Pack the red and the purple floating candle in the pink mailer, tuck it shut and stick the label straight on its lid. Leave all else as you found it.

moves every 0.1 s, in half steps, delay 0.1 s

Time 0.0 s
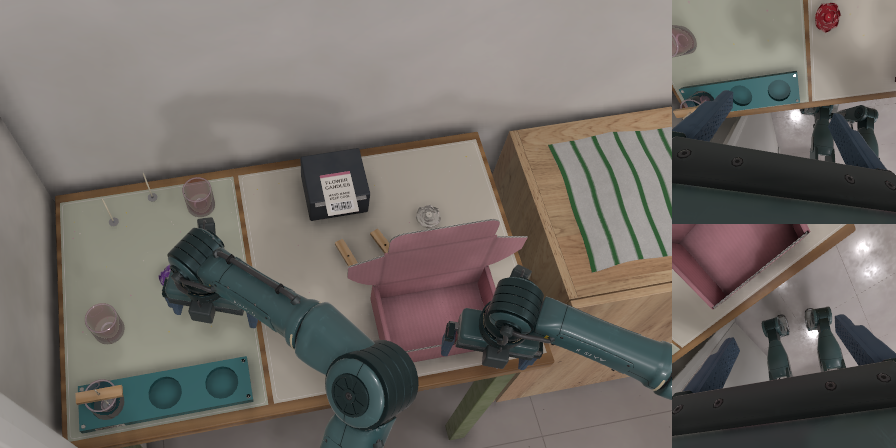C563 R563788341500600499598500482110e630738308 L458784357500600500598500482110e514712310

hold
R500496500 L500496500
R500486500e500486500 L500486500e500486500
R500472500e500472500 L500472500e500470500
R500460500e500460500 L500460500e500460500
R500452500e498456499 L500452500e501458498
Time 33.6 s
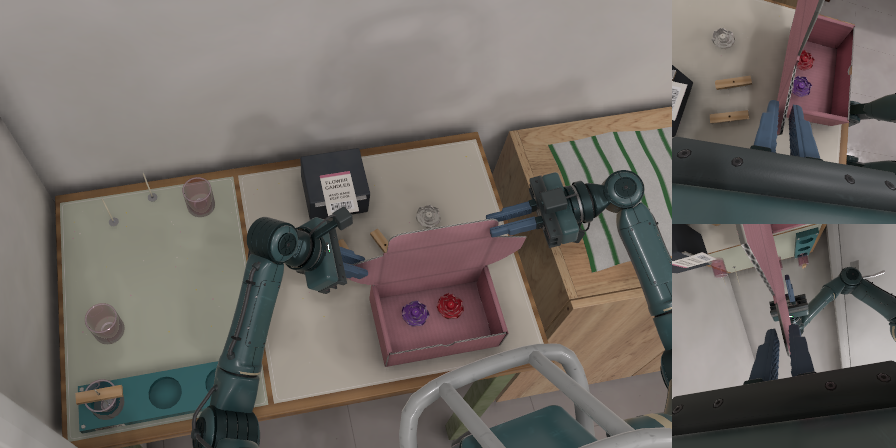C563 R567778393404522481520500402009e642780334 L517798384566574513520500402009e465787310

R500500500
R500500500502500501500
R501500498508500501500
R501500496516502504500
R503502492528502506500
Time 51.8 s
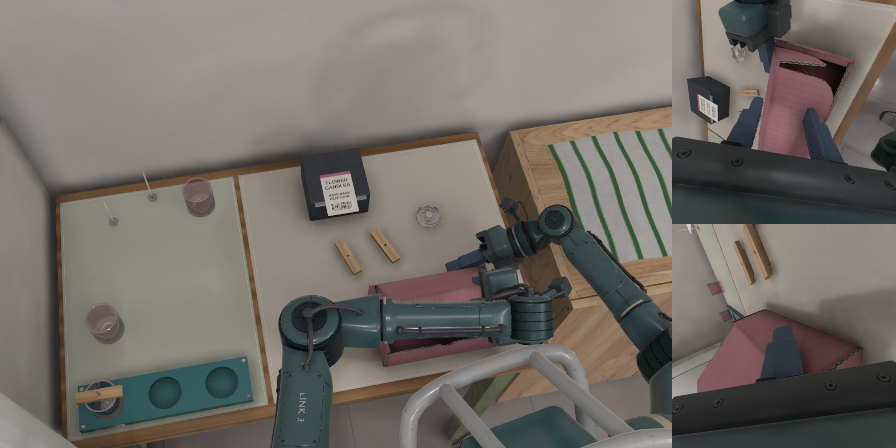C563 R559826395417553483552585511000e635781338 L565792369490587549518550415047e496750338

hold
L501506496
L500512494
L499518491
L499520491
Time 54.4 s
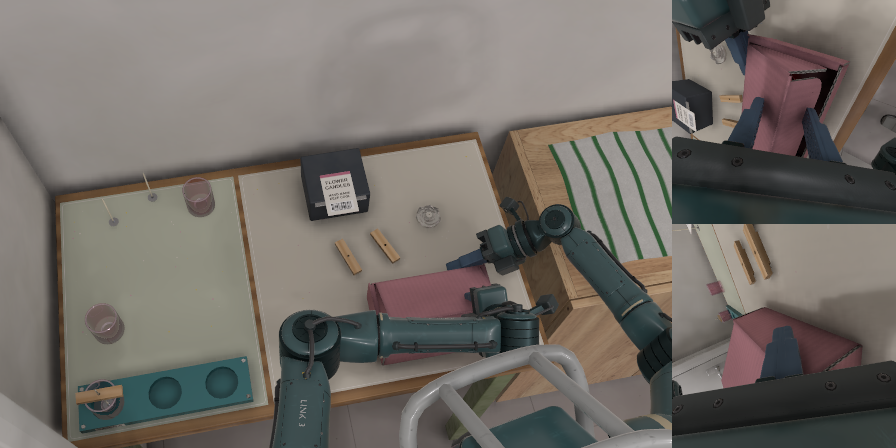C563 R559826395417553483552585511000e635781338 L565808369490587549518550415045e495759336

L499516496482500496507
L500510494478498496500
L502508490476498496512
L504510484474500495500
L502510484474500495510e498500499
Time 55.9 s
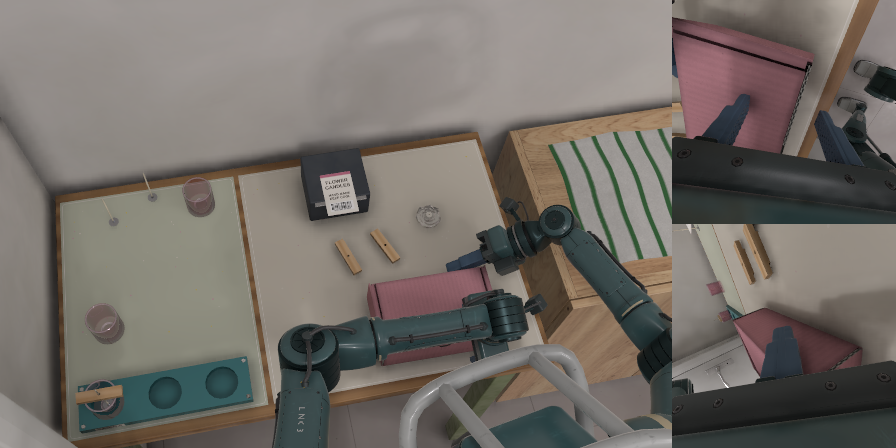C563 R559826395417553483552585511000e635781338 L566821363496598522520522404075e495765333

R528474512501502498500 L497464501498500499492
R528450510502502488500 L482442519508500501500
R521434506504500478500 L460436539520502503483
R514426503506500470500e536444517 L433454561533502503500
R508428496506500466500 L415480578543502505481
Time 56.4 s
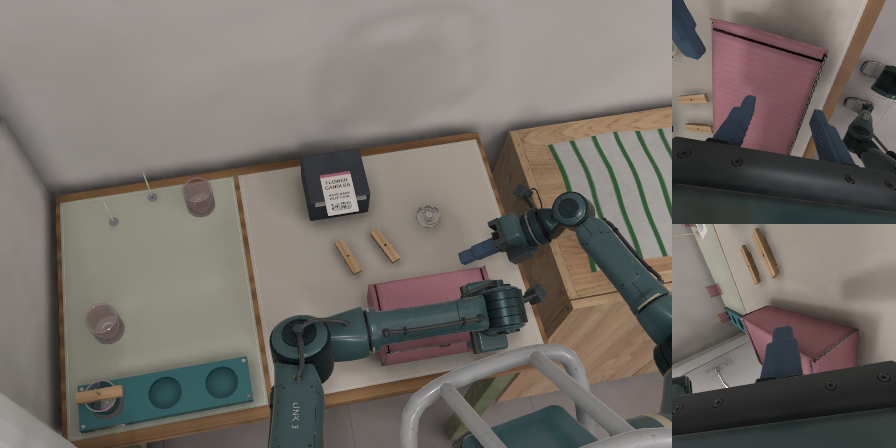C563 R564816397422560484559580512000e641775339 L562811367495596528519528406059e491760335

R496442482508500460500 L408492584547502506500
R484458467508500454500 L407492586547502506486
R477472458509500450500 L408494584544500507500e431486486
R470478453509500450500 L408496584544500507500
R474484454508500454500 L408500584540500508500
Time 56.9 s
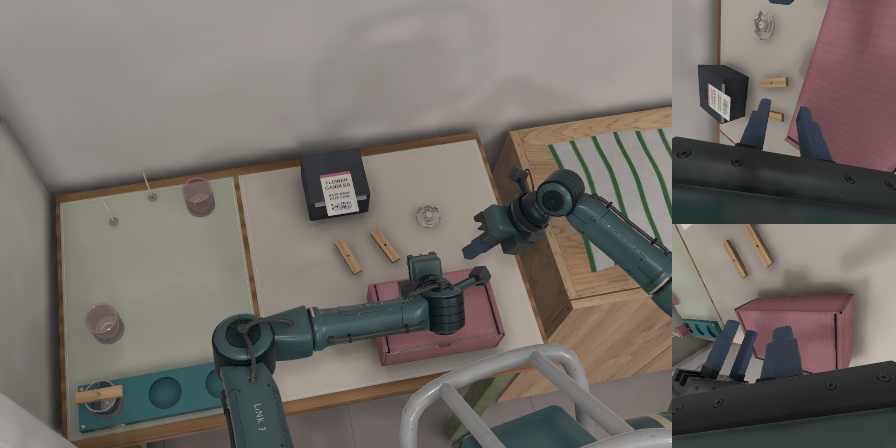C563 R562802391451587490585550517000e644762346 L538807389491576564515565425031e471756333

R478486462508500460500 L409506580535498510500
R482490472505500470500 L413510577533496510500
R488494481502500482500 L422516570529496508497e481510487
R495498490501500492500 L448528549519498507497
L479534529508498503500
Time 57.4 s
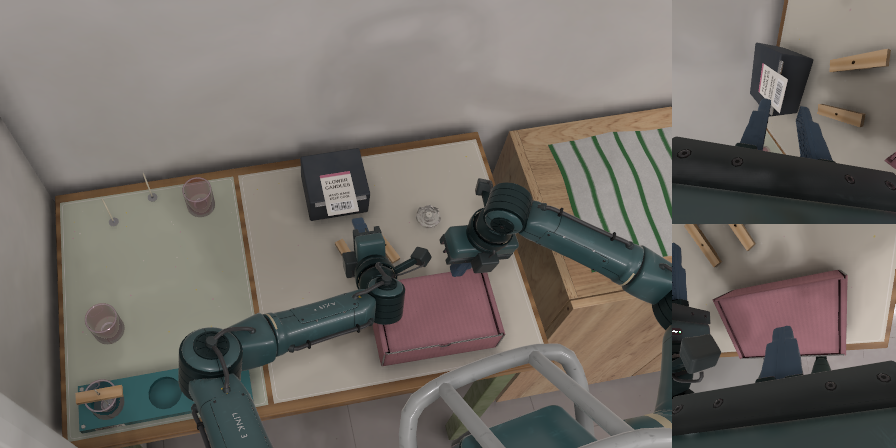C563 R557799382482598496596519519000e634757353 L514809410484550585510586451028e461758328

L498524510
L501508503
hold
hold
L497510514
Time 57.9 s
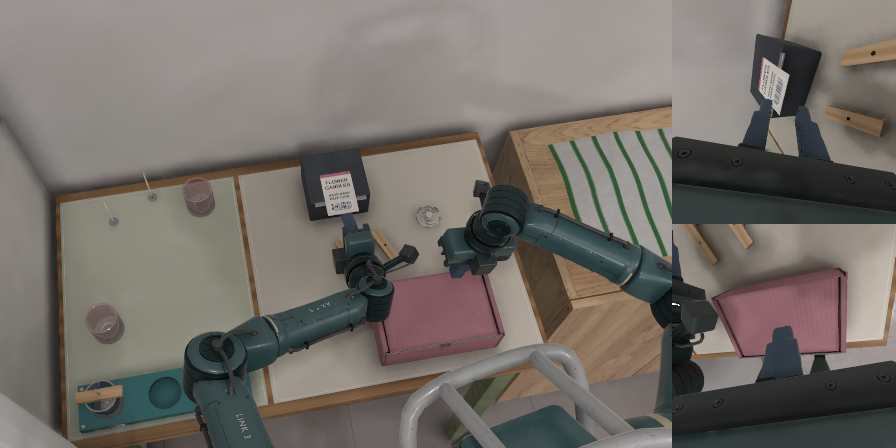C563 R557799381483598497596518520000e634756353 L511814414482547586509588454028e462760328

L496518528500500500496
R500500500 L494520540
L493518544500502500500
L492512540
L493506531500500500497
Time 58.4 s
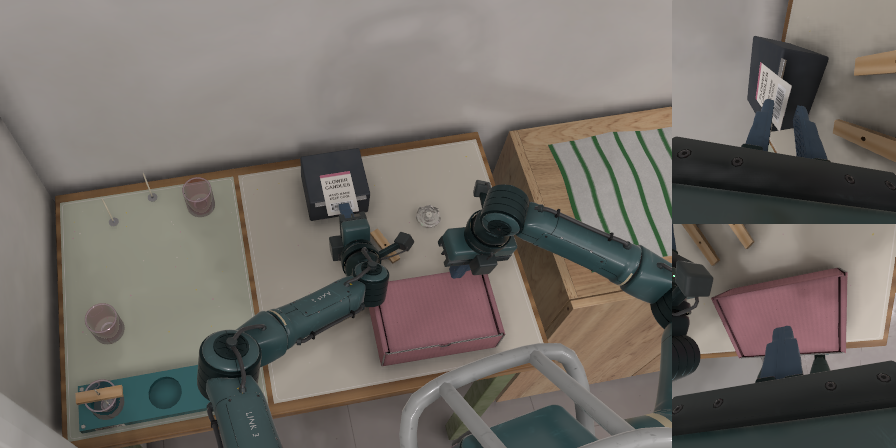C563 R557799381483598497596518519000e634756353 L509818423483547586509588454024e467762329

L498500518
L498500506500500500497
hold
L500500500500500500497
hold
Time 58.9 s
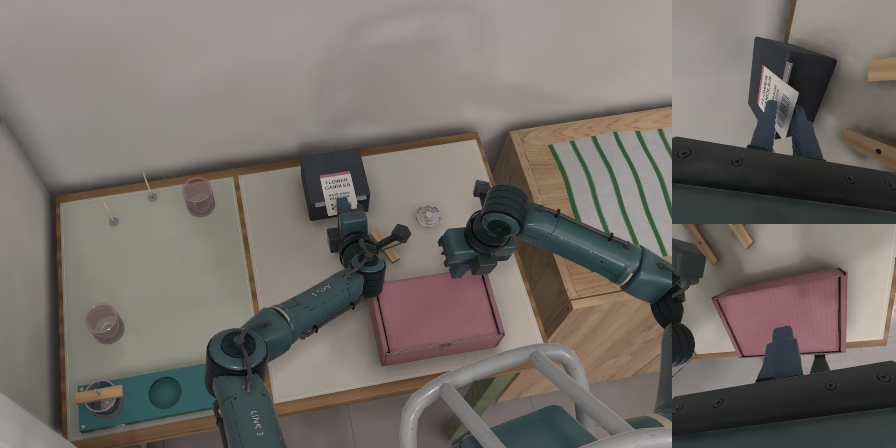C563 R557799381483598497596518519000e634756353 L509819426483547586509588454015e469762330

L500500500500500500497
hold
L500500500500500500497
hold
L500500500500500500497
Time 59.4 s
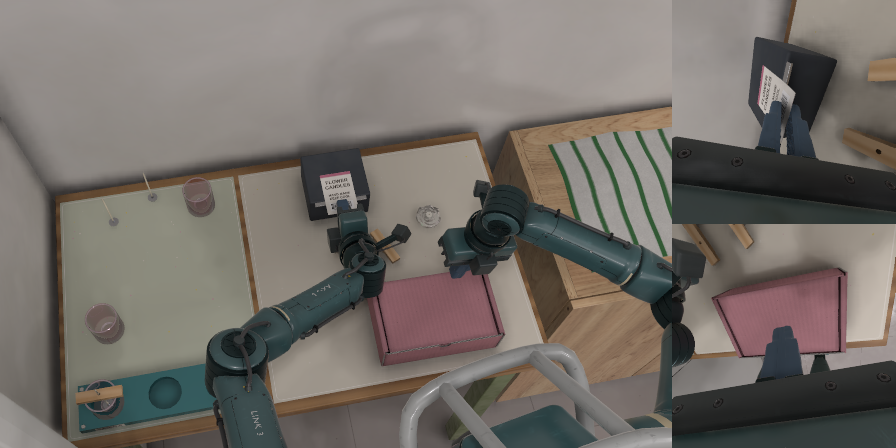C563 R557799381483598497596518519000e634756353 L509818426483547586509588454008e469762330

hold
L501510496500500500497
L503496486502500501500e489494500
L505484474504502501500
L508456460511502504500
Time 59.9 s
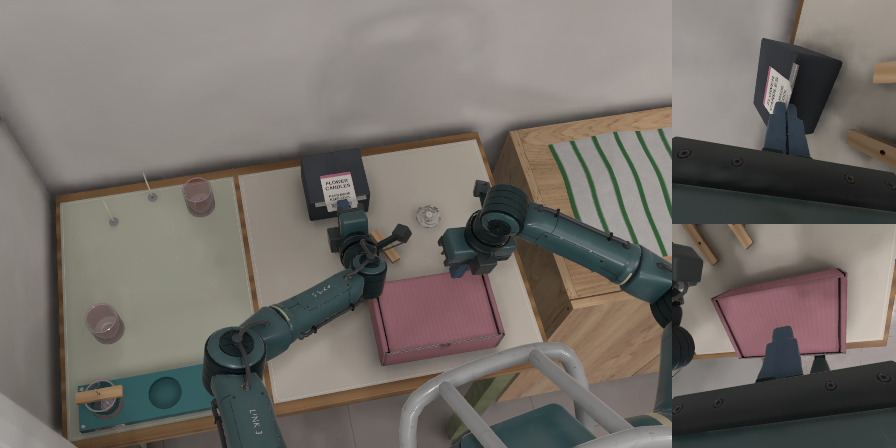C563 R557799382483598496596518519000e634757353 L509817425483545588509589456000e469762330

L510438455518500504500
L528448440516500504500
L546464425514500503500e495502496
L564482412510500502500e515512501
L574496408508500501500e529524502
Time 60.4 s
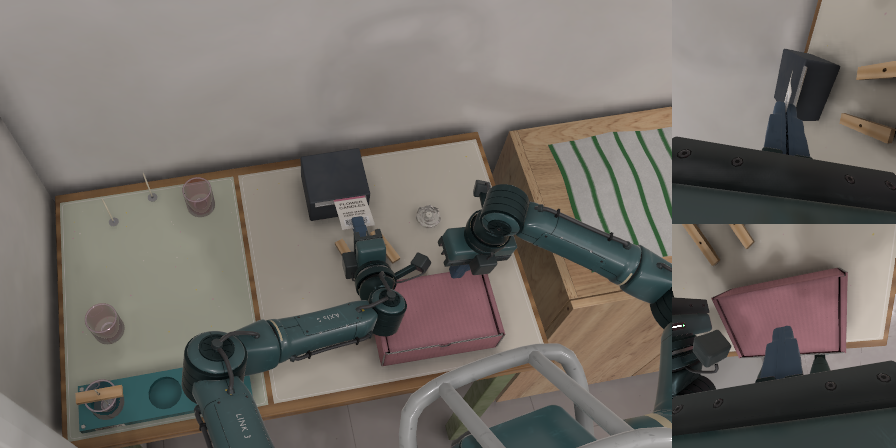C563 R557799381483598497596518519000e634757353 L517804409482532593506595469000e462760328

L579504405e542534502
L579504405504500501500e550536503
L579504405504500501500e557536501
L579504405506500502500e564536500
L576508408e570538495
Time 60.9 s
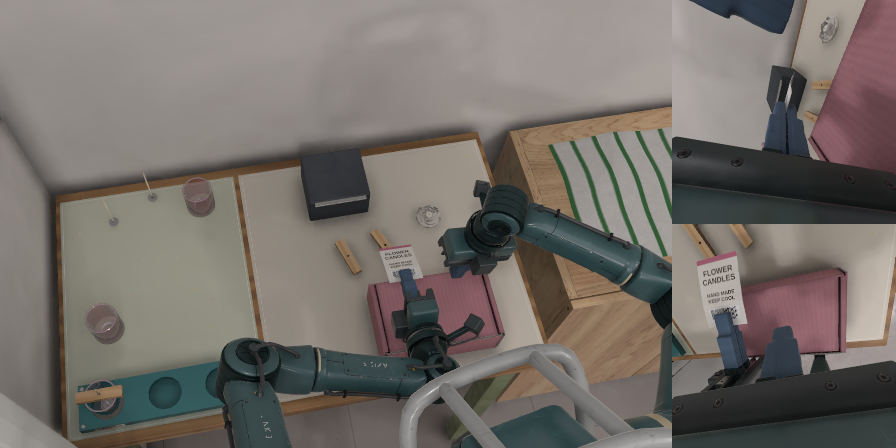C563 R557799381483598496596518519000e634757353 L538804383482528594505596473000e473768329

L571512415502500501500e569538491
L556512433e557530489
L538512454e539520491
L518508479
hold
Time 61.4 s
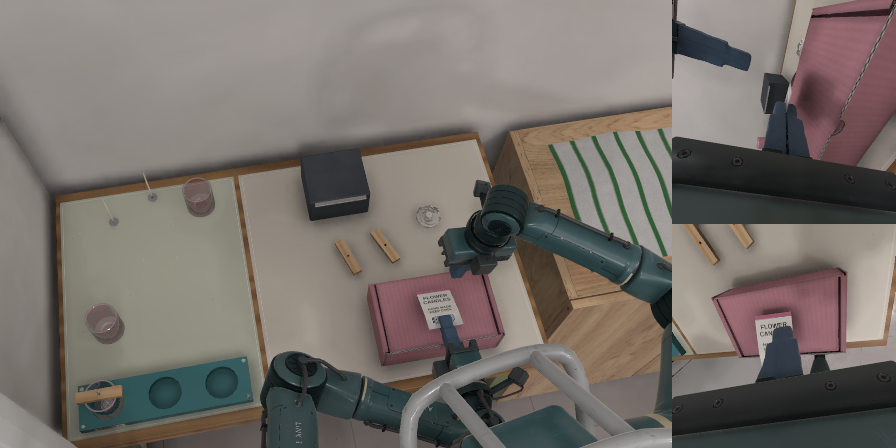C563 R557799381483598497596518520000e634757353 L552807365482526595505596474000e489777326

hold
hold
R492512499 L498512506
R482528498500502500500 L497524509
R472548496 L497530509
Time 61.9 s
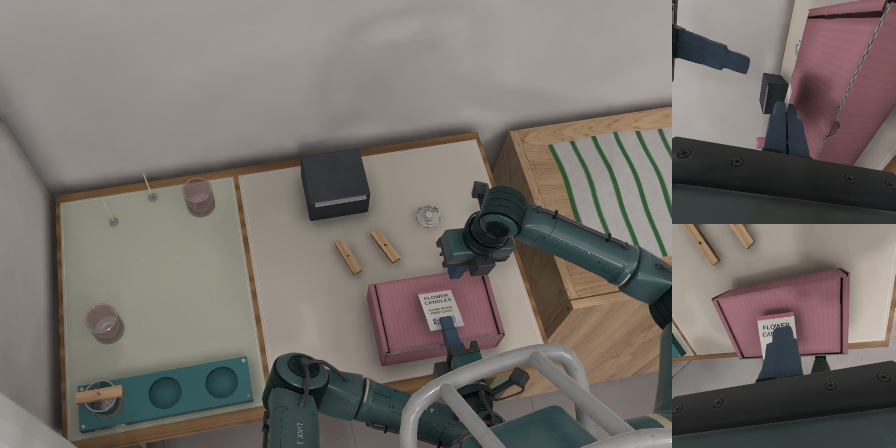C563 R556800381483598497596518519000e633757353 L552809366482526595505596474000e490777326

R466560494501502498500 L498528506
R474560495 L499524504
R486552497 L499520504
R496542501 L499514502
R499532502
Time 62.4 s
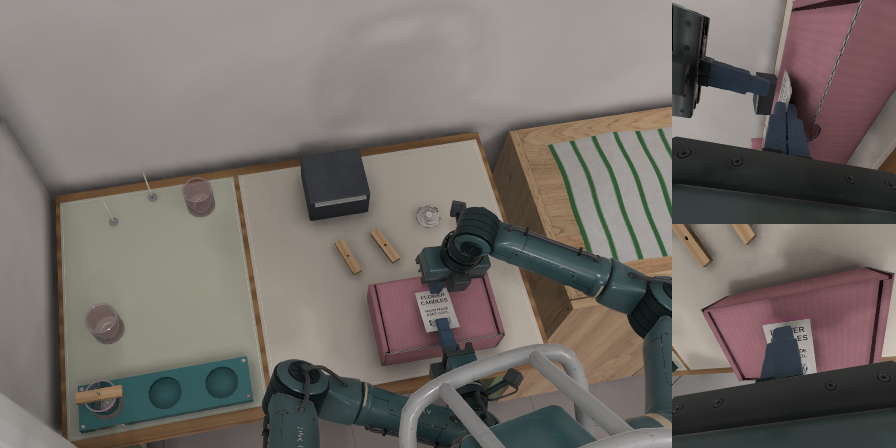C563 R549815380483599497597517518000e627764353 L552816367482526595505596474000e490780324

R502524501
R501520498 L500498500501500498513
R500512500
hold
hold
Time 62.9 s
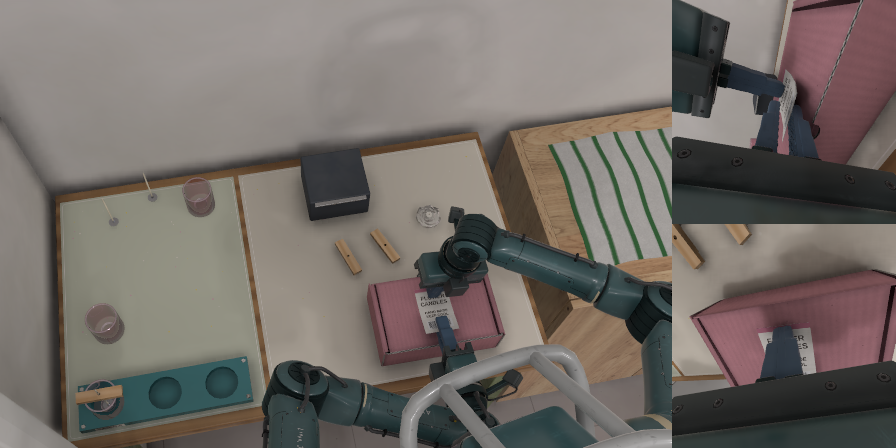C563 R549819380483599497597517518000e627766352 L552815367482526595505597475013e490780324

L501504496
L505502481
L507498462499500502506
L509482446
R500506500 L503464446498500499522e497518484
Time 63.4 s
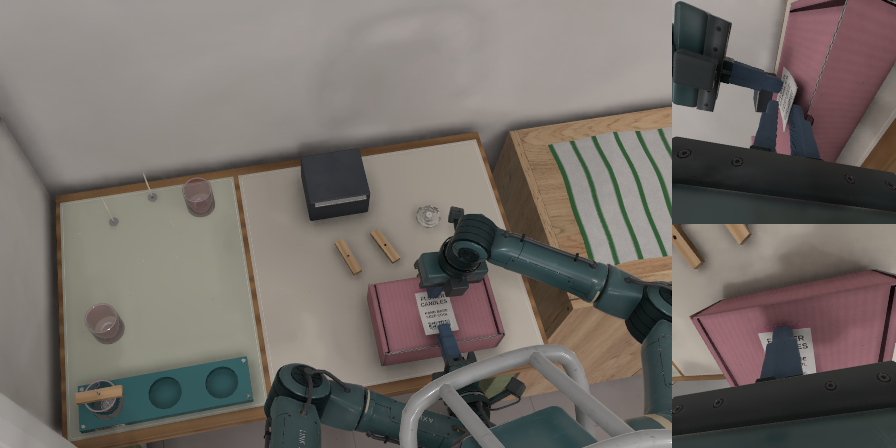C563 R549819380483599497597517518000e627766352 L553815362482525595505597475018e491781323

R500494500 L462460457e450532469
R501484496 L414462473500500500525e401536451
R503482480 L389470483e377532434
R506492466 L390476488502500501515e379526422
R506514472 L412484491e404516429
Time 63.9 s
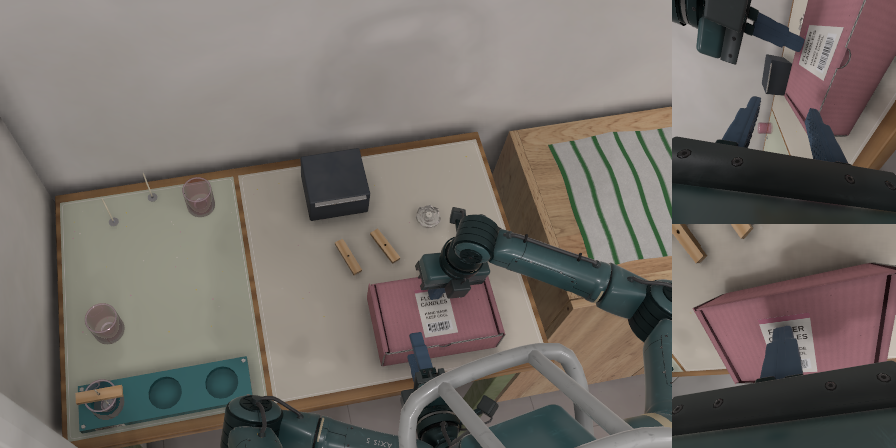C563 R550816377483599497597517518000e628765352 L535805353483527595505596474057e474788313

R502526488 L437490497e436506447
R501520498 L468494499e468502471
R500506500 L489498500
R500494500
R501482496e505488504
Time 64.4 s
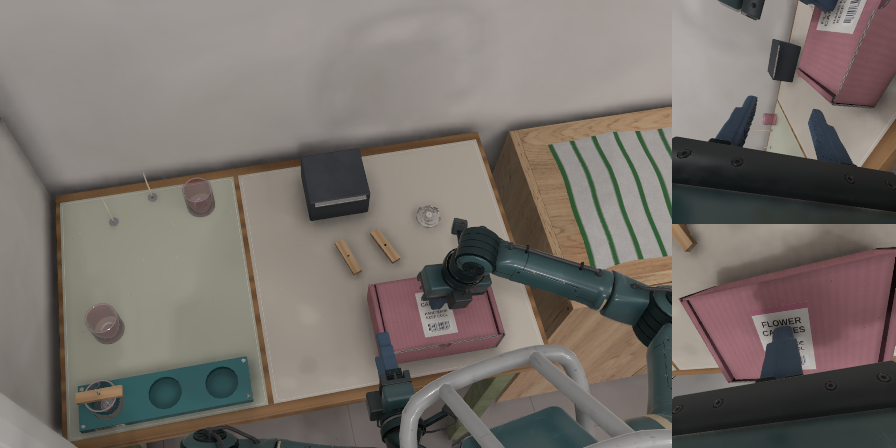C563 R550819375483599497597517518000e630767350 L524803352483526595505597475060e459790302

R503482480e513488500
R506494466
R505514474
R502524490
R501520496
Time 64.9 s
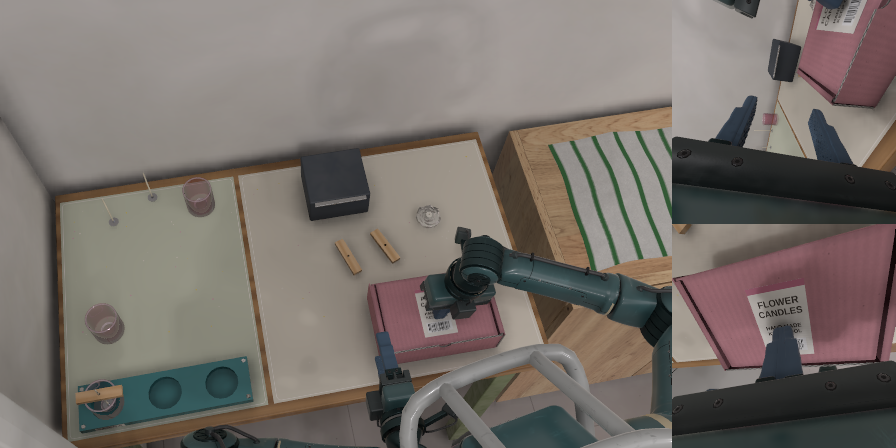C563 R551818370483599497597517518000e632766350 L524803352482526595505597475060e459790302

R501506498
R501494498
R500482494
R503482480
R506492466
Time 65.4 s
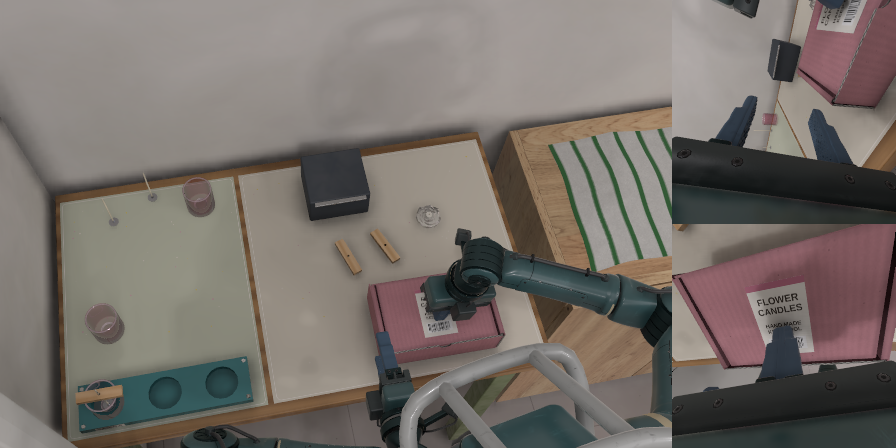C563 R552818369483599497597517518000e632766349 L524803352482526595505597475060e459790302

R505512474
R502526488
R501520498
R500504500
R500488500
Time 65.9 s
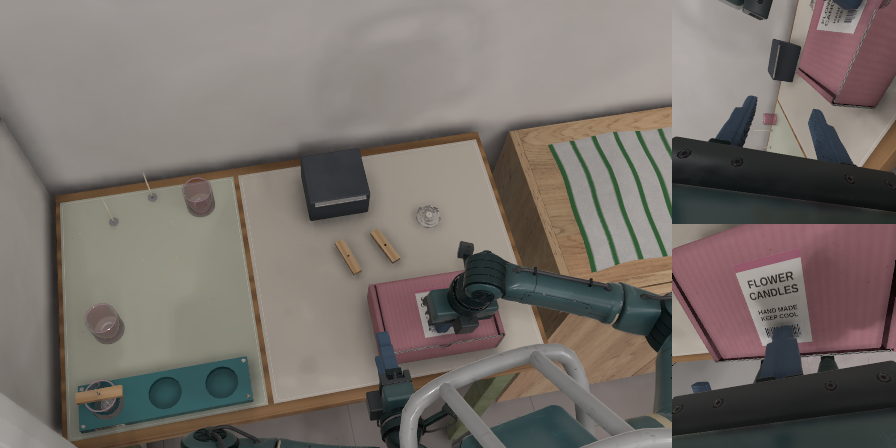C563 R552819364483599497597517518000e634768348 L524803352482526595505597475060e459790302

R502466501500500500510
R517440506
R535424510499500502531
R560426517
R578436524498500499533
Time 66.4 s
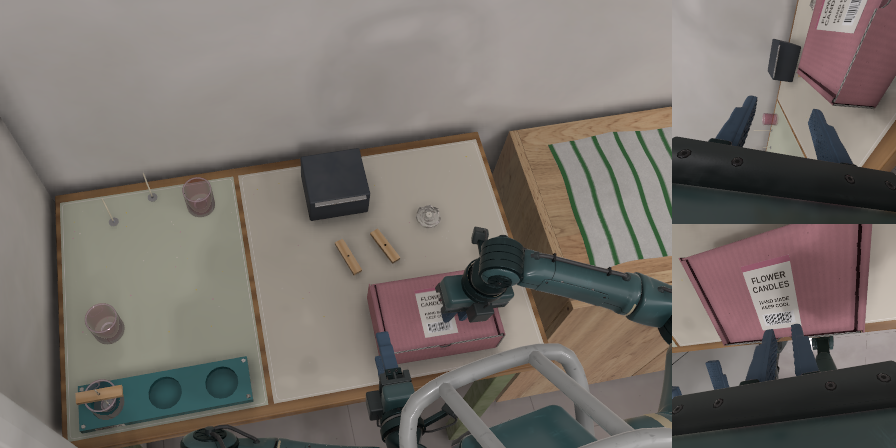C563 R558806366482598497597518518023e638763349 L524803352482526595505597475060e459790302

R584442526
R580446525500500500524e558458476
R562460518
R540474512
R519488507 L500500500
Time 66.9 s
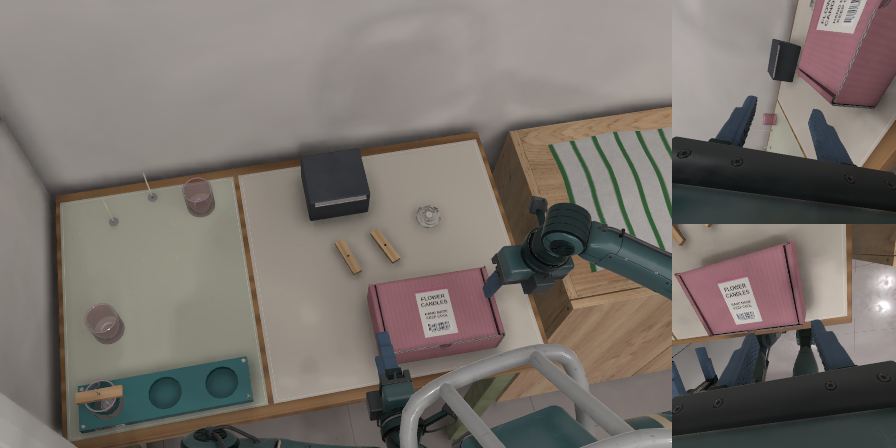C563 R577793371482598497597518518060e653753343 L524803352482526595505597475060e459790302

R506496502
hold
hold
hold
hold
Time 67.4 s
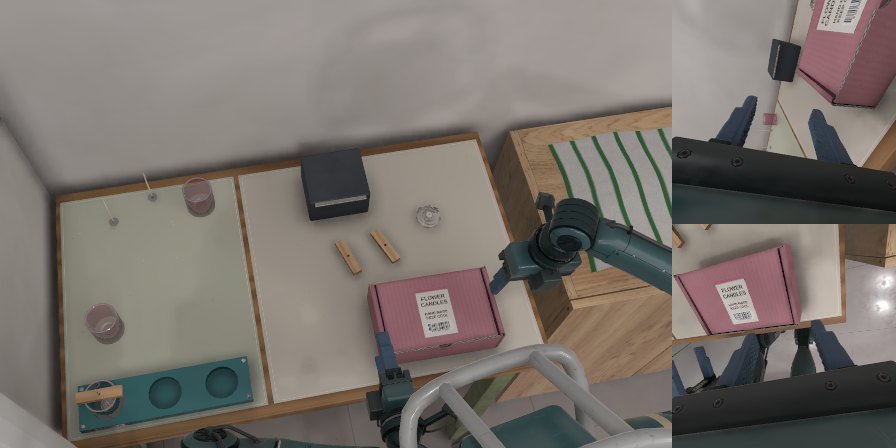C563 R579791372483598497597518518060e655752342 L524803352482526595505597475060e459790302

hold
hold
hold
hold
hold
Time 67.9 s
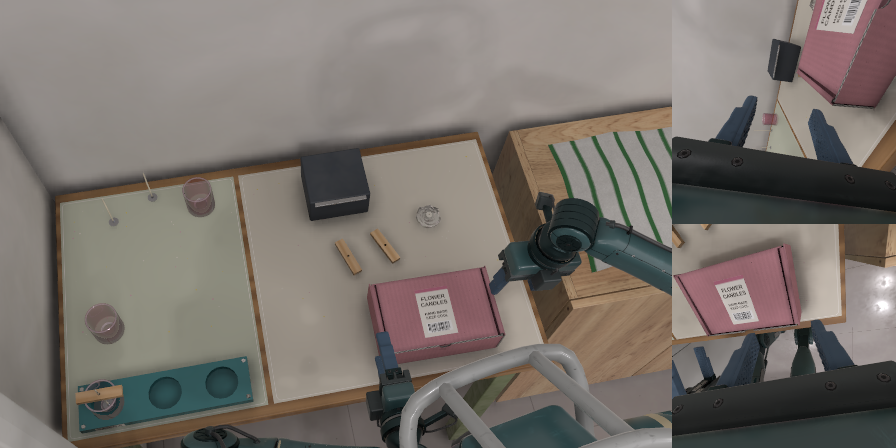C563 R579792372483598497597517518060e655752342 L524803352482526595505597475060e459790302

done
